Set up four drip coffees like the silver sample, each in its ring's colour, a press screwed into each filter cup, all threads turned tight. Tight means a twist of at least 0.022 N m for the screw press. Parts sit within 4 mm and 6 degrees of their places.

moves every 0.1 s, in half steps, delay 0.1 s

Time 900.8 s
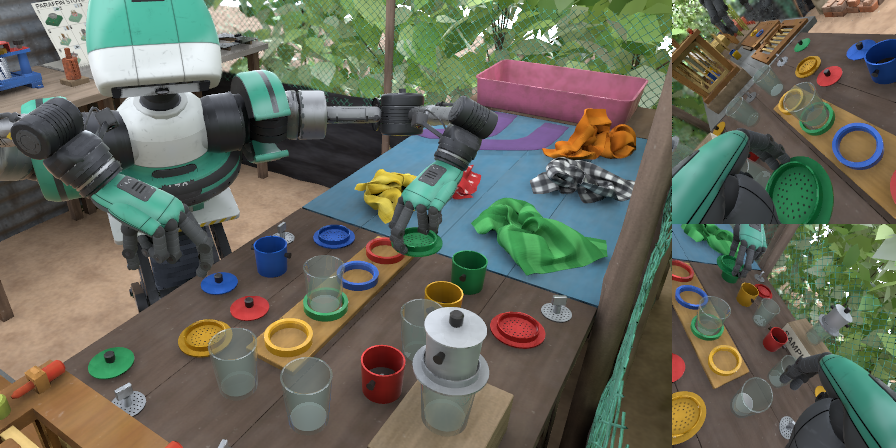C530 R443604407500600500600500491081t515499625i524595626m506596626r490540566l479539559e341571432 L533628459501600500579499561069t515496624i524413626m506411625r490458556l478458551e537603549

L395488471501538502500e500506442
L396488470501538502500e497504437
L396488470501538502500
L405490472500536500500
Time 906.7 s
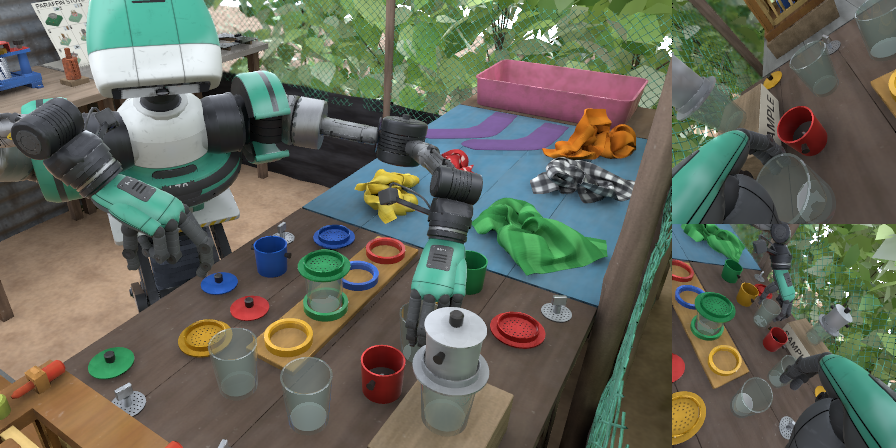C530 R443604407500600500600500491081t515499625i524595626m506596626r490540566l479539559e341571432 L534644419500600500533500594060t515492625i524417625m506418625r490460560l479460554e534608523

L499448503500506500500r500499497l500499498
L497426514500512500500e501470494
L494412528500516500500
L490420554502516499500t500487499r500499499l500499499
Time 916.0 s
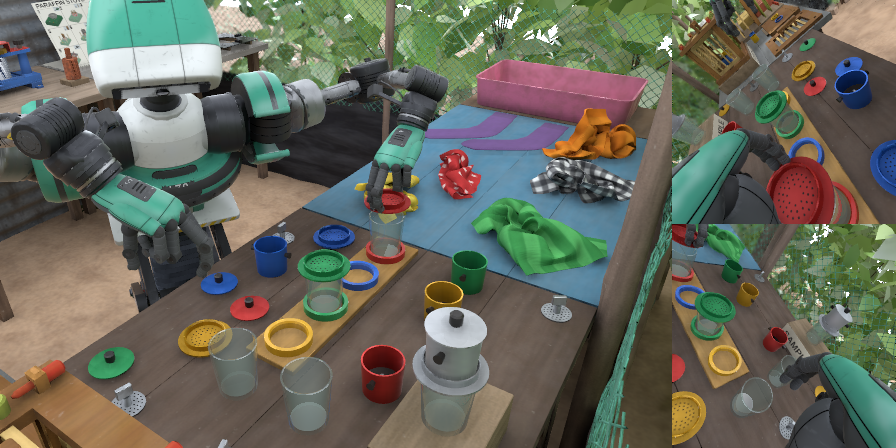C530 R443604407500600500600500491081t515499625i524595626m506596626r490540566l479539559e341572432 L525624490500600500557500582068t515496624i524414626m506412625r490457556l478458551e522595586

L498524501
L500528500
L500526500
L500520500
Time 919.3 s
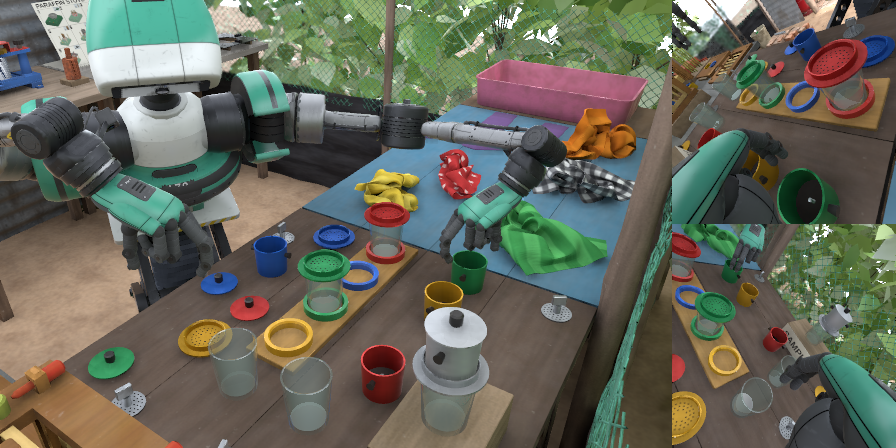C530 R443604407500600500600500491081t515499625i524595626m506596626r490540566l479539559e341571432 L562640466500600501595500530082t515502624i524404625m506405625r490460566l479461560e537604533

L497536499t500494501i500503501m500503500r500500499l500500499
L500534500t500498500i500503500m500502500r499500500l501500500
L500526500t500493500i500508500m500507500
L498516501t500490500i500510500m500512500
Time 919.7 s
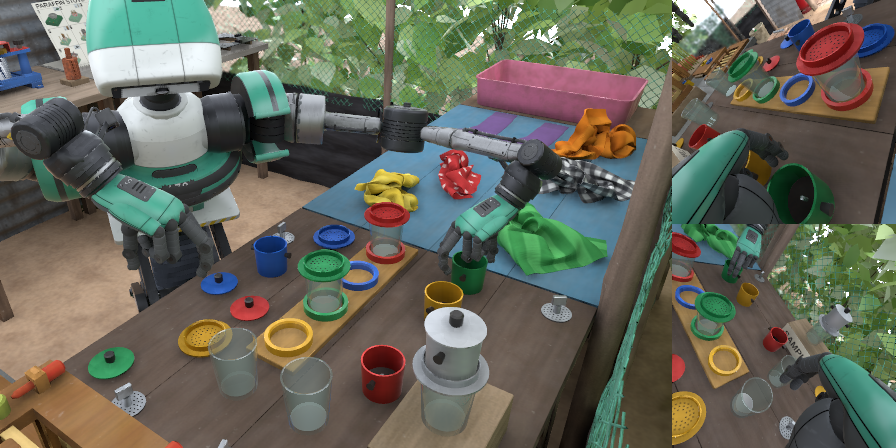C530 R443604407500600500600500491081t515499625i524595626m506596626r490540566l479539559e341571432 L561647466500600500595500530077t515498625i524407626m506407625r490460566l479461559e537606535

Lt500489500i500512500m500512500
L500500500t500499500i499500500m500502500
Lt500497500i500501500m500499500r500500499l500500499
Lt500491500i500503500m500502500r500500497l500500498
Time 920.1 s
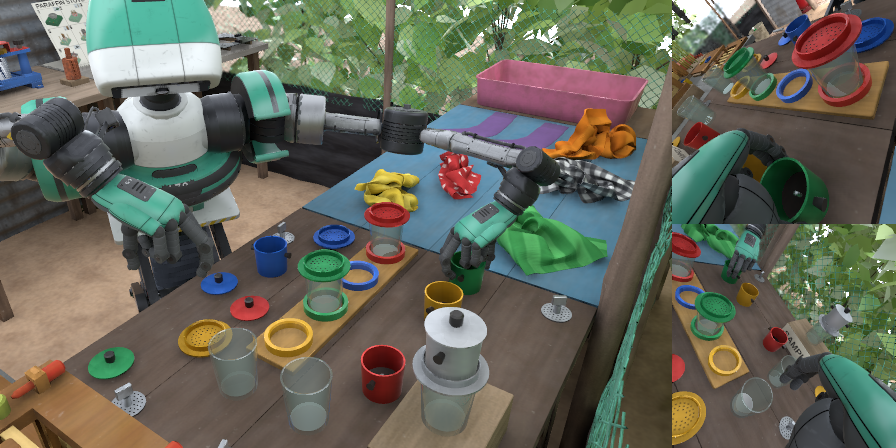C530 R443604407500600500600500491081t515499625i524595626m506596626r490540566l479539559e341571432 L561649466500600500595500530060t515491625i524416626m506417625r490460566l479461560e537607535

Lt501487499i500507500m500506499l501500497
Lt501489499r500500497
Lt501488499i499509499m500507499r500500497l501499497
hold
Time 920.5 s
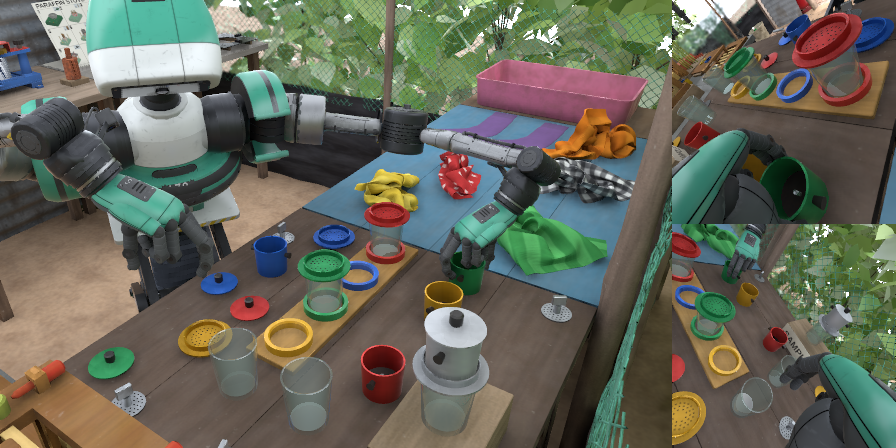C530 R443604407500600500600500491081t515499625i524595626m506596626r490540566l479539559e341571432 L561649466500600500595500530057t515489625i524416626m506417625r490460563l479461557e537607535

Lr500500497l500500498
Lt501487499r500499497l500500498
L498498501
Lr500499497l500499498
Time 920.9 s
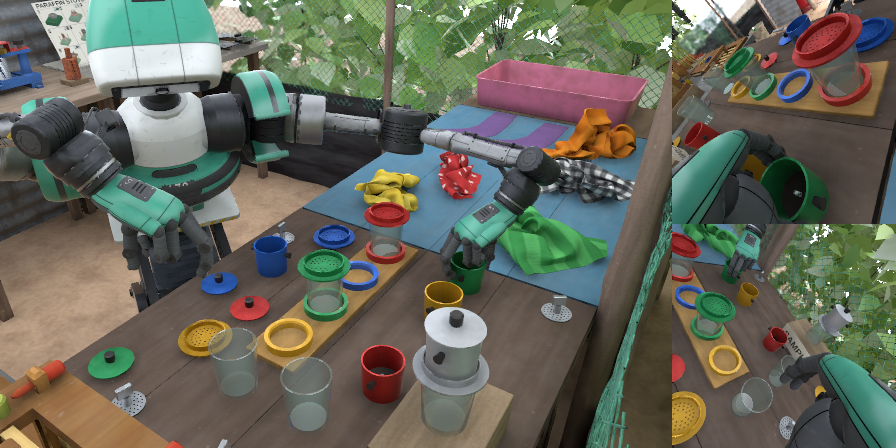C530 R443604407500600500600500491081t515499625i524595626m506596626r490540566l479539559e341571432 L561649466500600500595500530057t515489625i524417625m506418625r490460560l479461554e537607535

L497482499500498500500
L497456499500494500500
L483432497499486498500r500499499l500499499
L460416493500478500500e503476534
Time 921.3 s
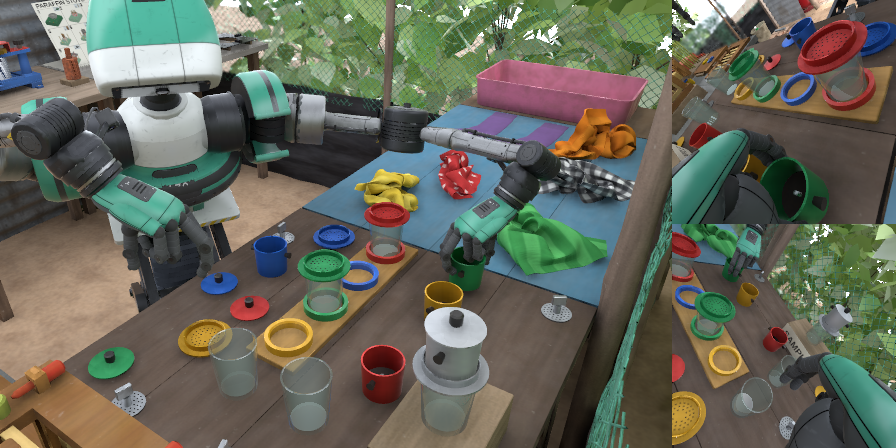C530 R443604407500600500600500491081t515499625i524595626m506596626r490540566l479539559e341571432 L561645466500600500595500532057t515489625i524417625m506418625r490459557l478460552e537606535

L435416485498474501500
L417428480498472501500r500499499
L407444475500472500500
L401454474500472500500
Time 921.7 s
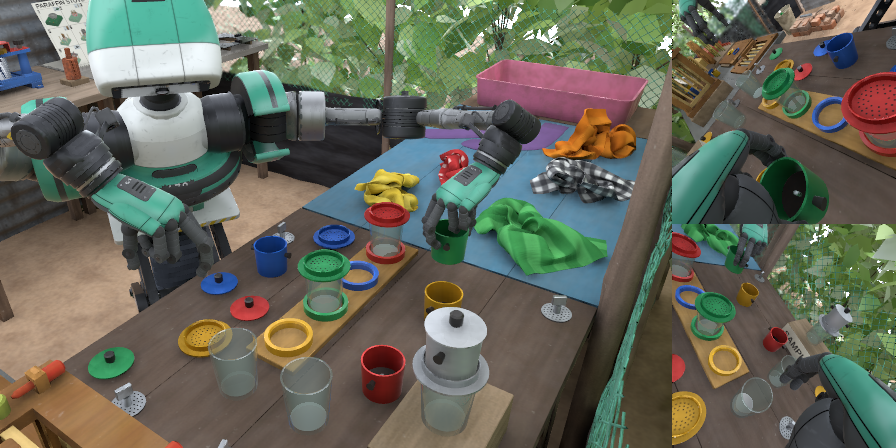C530 R443604407500600500600500491081t515499625i524595626m506596626r490540566l479539559e341571432 L548628462501600499587500549057t515489625i524417625m506418625r490458556l478459551e537602543

L399462473499472503500
L396464473499472503500
L395466471498472501500e500488500
L395466471498472501500e501486490
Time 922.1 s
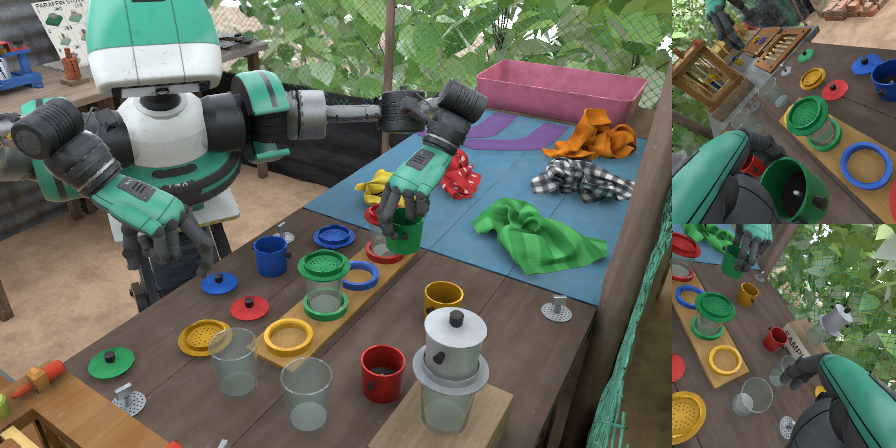C530 R443604407500600500600500491081t515499625i524595626m506596626r490540566l479539559e341571432 L527619456501600500575499566057t515489625i524417625m506418625r490458556l478459551e537601546

L396468473498474501500e500486478
L395472471498474501500
L407486475499474503500
L430510481499478503500
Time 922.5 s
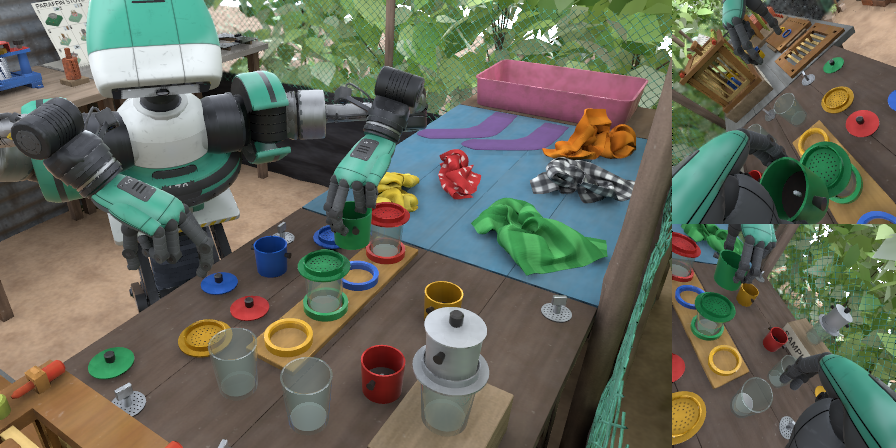C530 R443603407500600500600500491081t515499625i524595626m506596626r490540566l479539559e341571432 L504613450501600500561500579057t515489625i524417625m506418625r490458556l478459551e537598542

L459518489498486501500
L482510495
hold
hold
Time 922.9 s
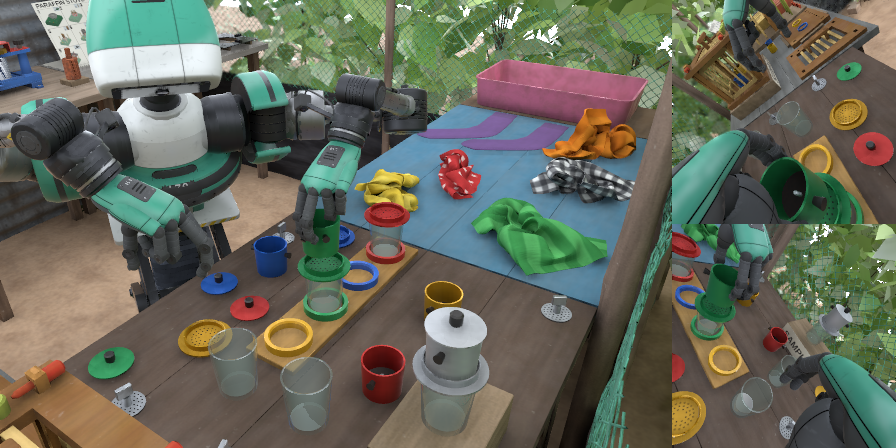C530 R443604407500600500600500491081t515499625i524595626m506596626r490540566l479539559e341571432 L494615447500600499552500585057t515489625i524417625m506418625r490458556l478459551e537598539

hold
L507502503
L511504505
L508512504
L502522503
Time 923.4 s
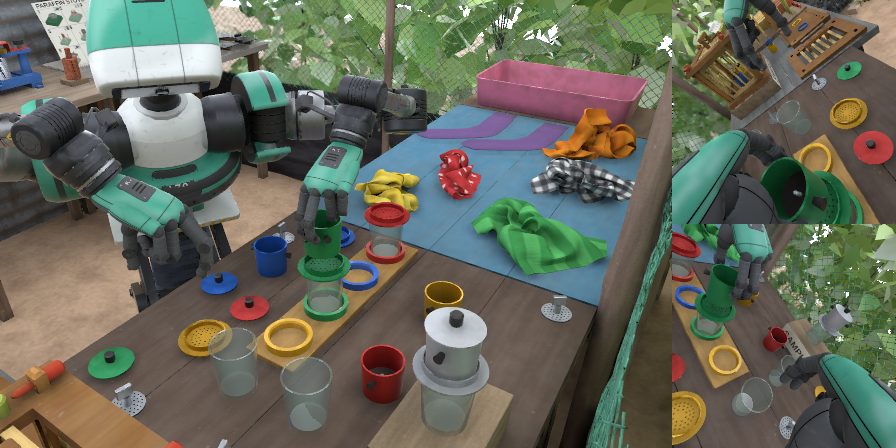C530 R443604407500600500600500491081t515499625i524595626m506596626r490540566l479539559e341571432 L495615447500600499552501585057t515489625i524417625m506418625r490458556l478459551e537598540

L501526502
L500526500
L500522500
L500516500t500490499i499506500m500504499
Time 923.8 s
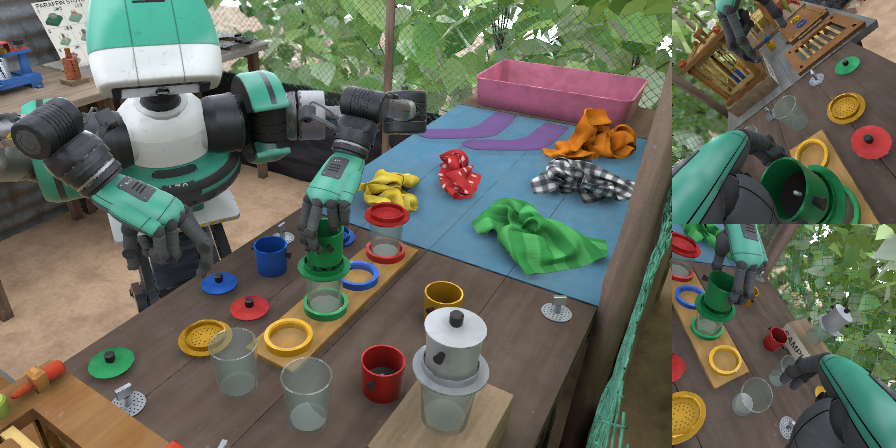C530 R443604407500600500600500491081t515499625i524595626m506596626r490540566l479539559e341571432 L495621448500600499552501585057t515489625i524417625m506418625r490458556l478459551e537600542

L498510501t500497500i500502500m500501500
L498506501t500501500i500499500m500499500
Lt500501500i500499500m500499500
Lt500502500i500498500m500498500
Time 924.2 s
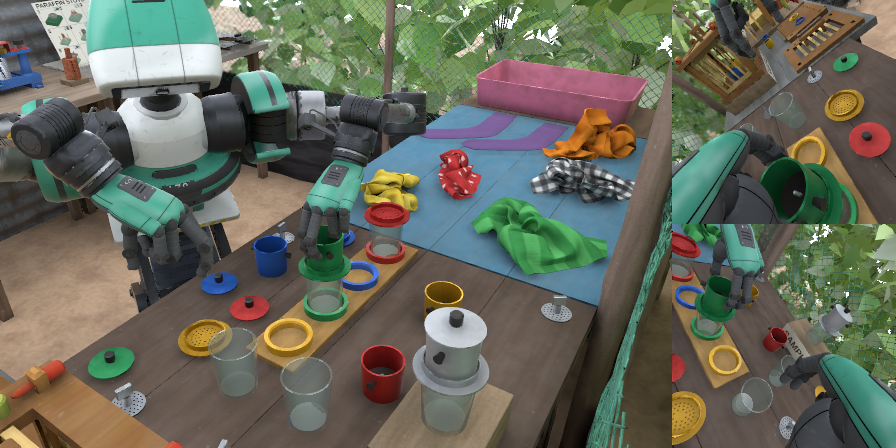C530 R443604407500600500600500491081t515499625i524595626m506596626r490540566l479539559e341571432 L495623448500600499552501585059t515491625i524416625m506417625r490458556l478459551e537600543

Lt500502500i500497500m500497500
Lt500505500i500495500m500494500r500501501l500501501
Lt500506500i500494500m500493500r500503503l500501504
Lr500502506l500501503
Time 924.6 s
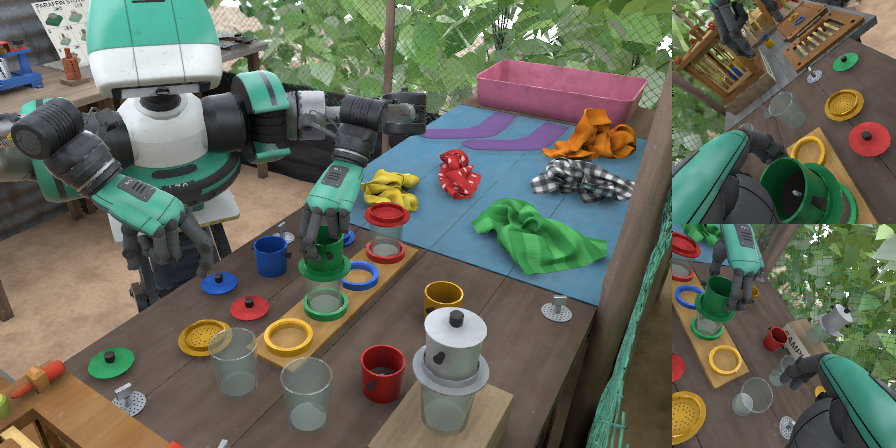C530 R443604407500600500600500491081t515499625i524595626m506596626r490540566l479539559e341571432 L495623448500600499552501585068t515495625i524412625m506412625r490458557l478459552e537600543

Ll501501506
L500488500r500500503l501501504
L500468500r500500502l501501504
L498454501r500500502
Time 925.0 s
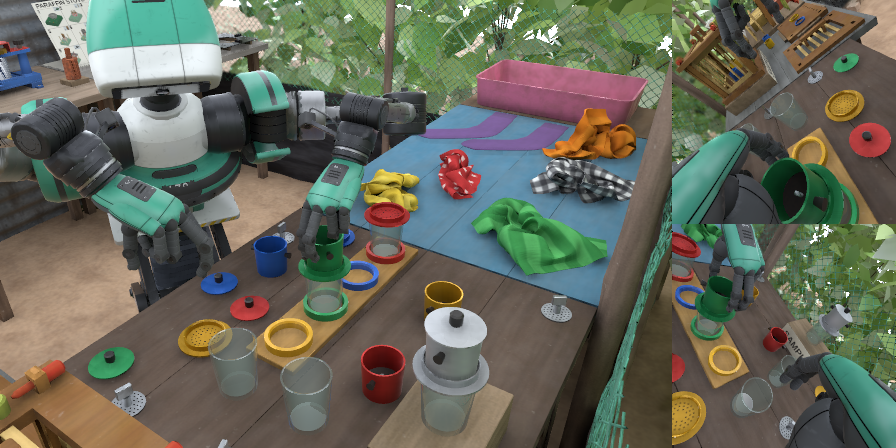C530 R443604407500600500600500491081t515499625i524595626m506596626r490540566l479539559e341571432 L495622448500600499552501585075t515498625i524409625m506408625r490460562l479461558e537600542

L498450501r500500502
L500458500r500500502
L500478500r500500502
hold
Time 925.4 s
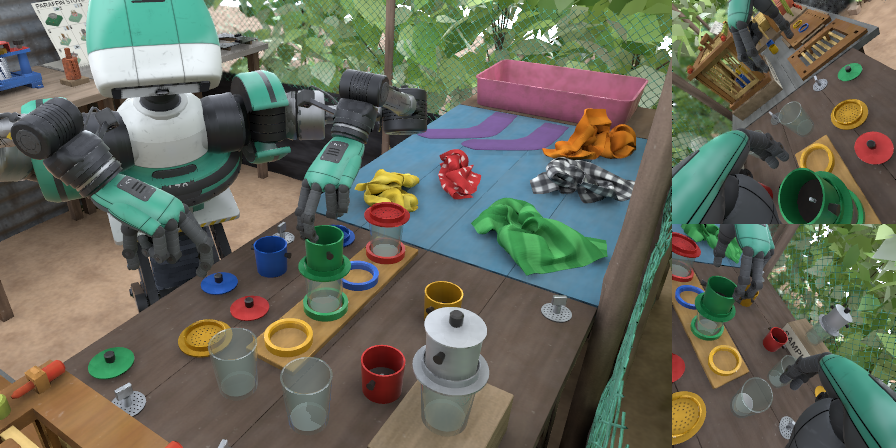C530 R443604407500600500600500491081t515499625i524595626m506596626r490540566l479539559e341571432 L495612447500600499552501585075t515498625i524409625m506408625r490460565l479461559e537598539

hold
L499498503
R498496501 L499496503
Re501510497 Le502502496
R500496500e502520496 L500498500e503514491
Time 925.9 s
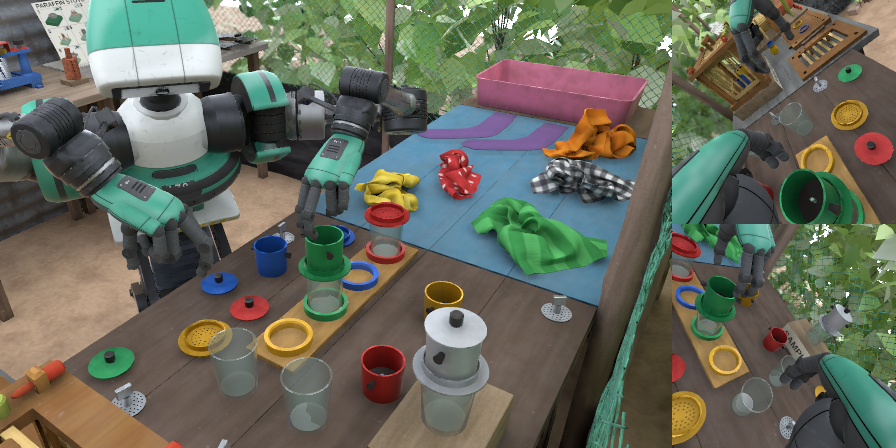C530 R443603407500600500600500491081t515499625i524595626m506596626r490540566l479539559e341571432 L495612448500600499552501585075t515498625i524409625m506408625r490460566l479461559e537598539

R500498500e504528492 Le505526482
Re504528492 Le505532478
Re506530491 Le505534475
Re509532492 Le507534474
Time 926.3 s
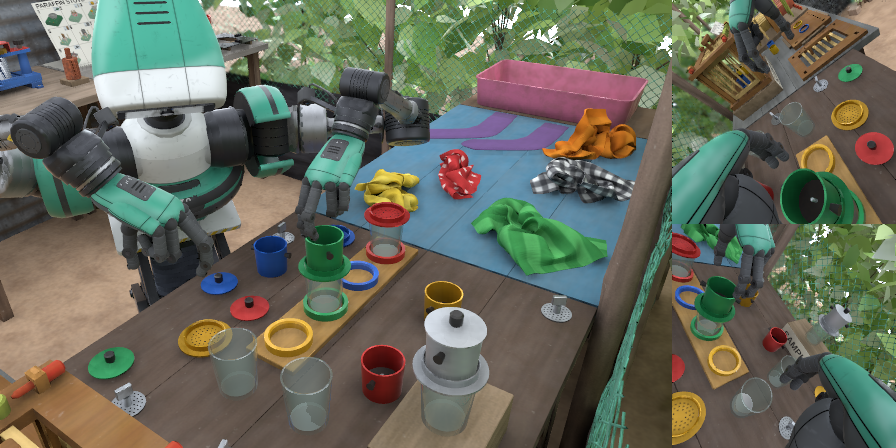C530 R443603407500600500600500491081t515499625i524595626m506596626r490540566l479539559e342577431 L495612447500600499552501585075t515498625i524409625m506408625r490460566l479461559e538603536

R501498502e510538489 Le506538470
Re511538488 L500498500e506538470
R500498500e511532491 L498498501e506532472
R498500501e509526492 L498500504e503526476
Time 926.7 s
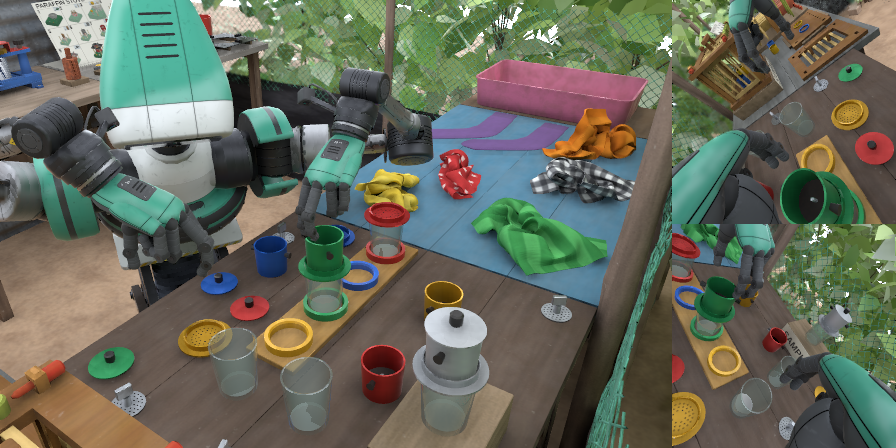C530 R443603407500600500600500491081t515499625i524595626m506596626r490540566l479539559e344584428 L495612447500600499552501585075t515498625i524409625m506408625r490460566l479461559e539611530

Re506520494 Le502518482
R501498502 L500500500
L500502500
hold
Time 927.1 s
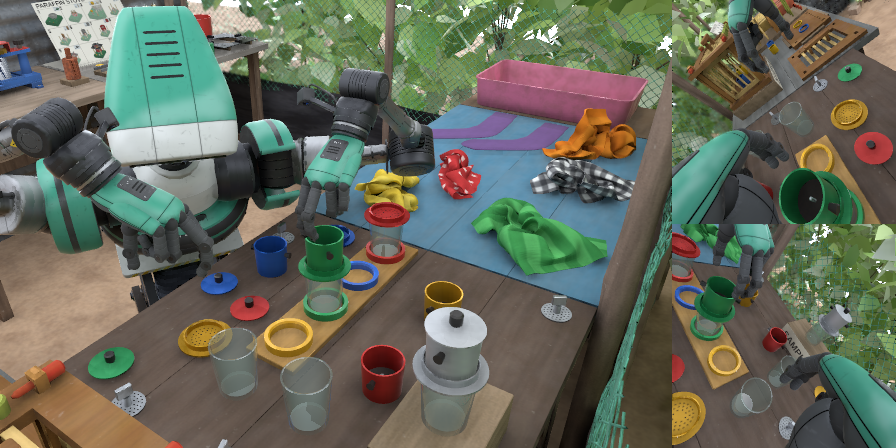C530 R443603407500600500600500491081t515499625i524595626m506596626r490540566l479539559e346589427 L495612448500600499552501585075t515498625i524409625m506408625r490460566l479461559e540615526

hold
hold
hold
Li499499500
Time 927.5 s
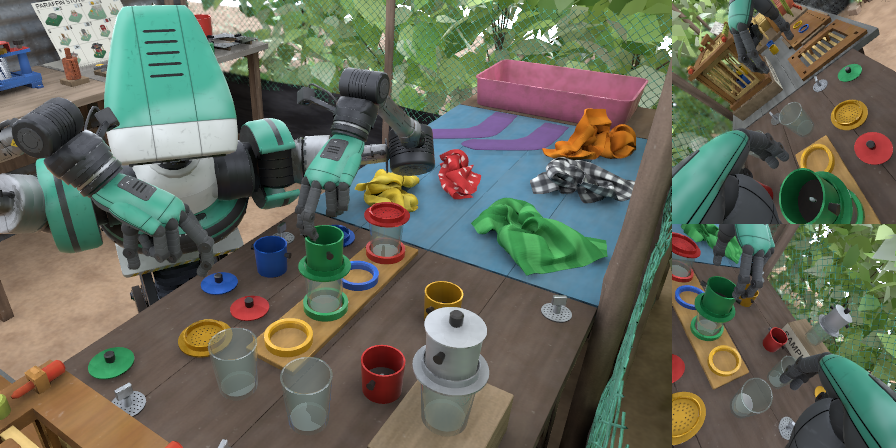C530 R443604407500600500600500491081t515499625i524595626m506596626r490540566l479539559e346588427 L495612448500600499552501585075t515498625i524409625m506408625r490460566l479461559e540615527

R498500501 Lt500502500i498496500m499509498
Lt500507500i495491500m499531486
Lt500511499i493489499m499542467
Lt500511498i493491498m501534456
